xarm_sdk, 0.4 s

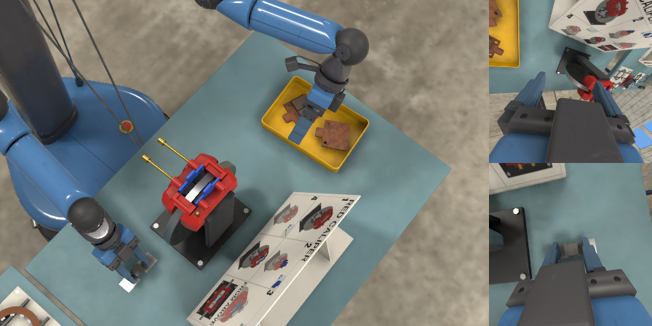R 565 -245 35, 58 0 -82, 1 -100 0, 44. L 685 199 305, -2 -51 -86, 23 -84 49, 94. Base. Camera 950 -411 1716, -20 30 -93, 77 64 4
right.set_servo_cartesian([564.5, -245.2, 35.5, 179.7, -35.2, 0.8])
right.set_gripper_position(395)
left.set_servo_cartesian([685.0, 199.1, 304.6, 150.3, 7.7, 11.1])
left.set_gripper_position(847)
base.move(0.0, 0.0, 0.0)

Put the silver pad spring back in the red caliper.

right.set_servo_cartesian([563.8, -245.0, 33.7, 179.7, -35.2, 0.8])
right.set_gripper_position(105)
left.set_servo_cartesian([684.9, 199.1, 304.5, 150.3, 7.7, 11.1])
base.move(0.2, -0.1, 0.0)
